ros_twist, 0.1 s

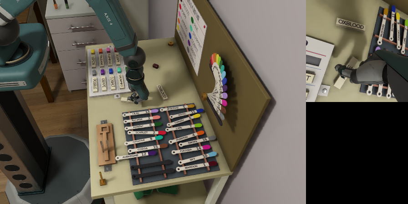R 447 -54 837, -56 22 -80, 74 -29 -61, 0, tips 63 42 114, 20 45 120, 5 40 64. Base. Camera 444 -781 1633, 9 66 -75, 99 -12 2

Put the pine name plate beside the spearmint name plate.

twist: {linear: {x: 0.000, y: 0.000, z: -0.020}, angular: {x: 0.00, y: 0.00, z: 0.00}}
gripper: {position: 0.000}
thumb: {thumb_x: 0.001, thumb_y: -0.010, thumb_z: 0.003}
index: {index_x: 0.000, index_y: 0.000, index_z: 0.000}
middle: {middle_x: 0.000, middle_y: 0.000, middle_z: 0.000}
cmd_vel: {linear: {x: 0.000, y: 0.000}, angular: {z: 0.00}}
